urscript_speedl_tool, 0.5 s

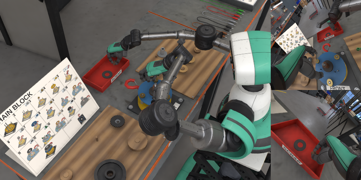R -115 1119 1112, -7 100 1, -94 -7 34, 3, tips 15 32 124, 16 56 126, 7 45 63, -10 43 56, -22 42 51. L 83 979 862, 0 100 0, 97 0 -26, 73, tips 14 -3 124, 24 -90 126, 7 -90 125, -10 -41 66, -22 -39 59. Base. Camera 2048, 0 77 63, 100 0 0

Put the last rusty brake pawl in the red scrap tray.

speedl(in_tool([-0.001, -0.002, 0.030, 0.00, 0.00, 0.00]), a=5) # right
rq_move(255) # right
set_thumb([0.000, 0.000, 0.000]) # right
set_index([0.000, 0.000, 0.000]) # right
set_middle([0.000, 0.000, 0.000]) # right
set_ring([0.000, 0.000, 0.000]) # right
set_little([0.000, 0.000, 0.000]) # right
speedl(in_tool([0.013, 0.009, 0.031, 0.00, 0.00, 0.00]), a=5) # left
rq_move(61) # left
set_thumb([0.000, 0.000, 0.000]) # left
set_index([0.000, 0.000, 0.000]) # left
set_middle([0.000, 0.000, 0.000]) # left
set_ring([0.000, 0.000, 0.000]) # left
set_little([0.000, 0.000, 0.000]) # left
set_base([0.000, 0.000, 0.000])
